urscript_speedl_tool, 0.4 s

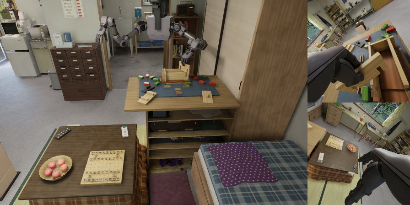R -523 523 2055, 0 100 0, -34 0 -94, 96, tips 15 -12 123, 26 105 124, 5 106 125, -16 106 122, -40 102 103. L 304 709 1878, -2 100 0, 89 2 46, 6, tips 15 -37 124, 22 -59 125, 5 -58 125, -12 -41 58, -27 -37 55. Base. Camera 914, 0 52 85, 100 1 0

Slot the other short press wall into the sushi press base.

speedl(in_tool([0.000, 0.000, 0.000, 0.00, 0.00, 0.00]), a=5) # right
rq_move(0) # right
set_thumb([0.000, 0.000, 0.000]) # right
set_index([0.000, 0.000, 0.000]) # right
set_middle([0.000, 0.000, 0.000]) # right
set_ring([0.000, 0.000, 0.000]) # right
set_little([0.000, 0.000, 0.000]) # right
speedl(in_tool([0.044, 0.062, 0.003, 0.01, 0.01, 0.71]), a=5) # left
rq_move(255) # left
set_thumb([0.000, 0.000, 0.000]) # left
set_index([0.000, 0.000, 0.000]) # left
set_middle([0.000, 0.000, 0.000]) # left
set_ring([0.000, 0.000, 0.000]) # left
set_little([0.000, 0.000, 0.000]) # left
set_base([0.000, 0.000, 0.000])
